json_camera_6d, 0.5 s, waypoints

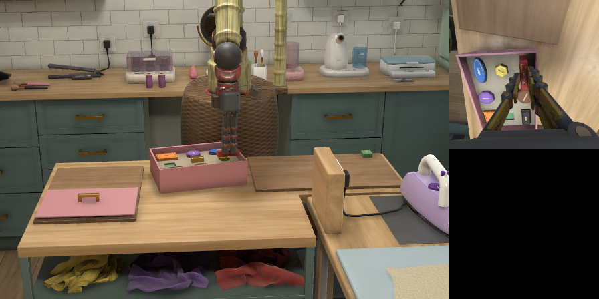R 10 -10 2126, 0 94 35, 25 34 -91, 16. Camera 829, -1 -94 -34
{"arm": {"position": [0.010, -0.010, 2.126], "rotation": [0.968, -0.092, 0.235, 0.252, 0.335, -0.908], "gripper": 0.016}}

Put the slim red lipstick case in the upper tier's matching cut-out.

{"arm": {"position": [0.013, 0.018, 2.138], "rotation": [0.968, -0.093, 0.235, 0.252, 0.335, -0.908], "gripper": 0.011}}
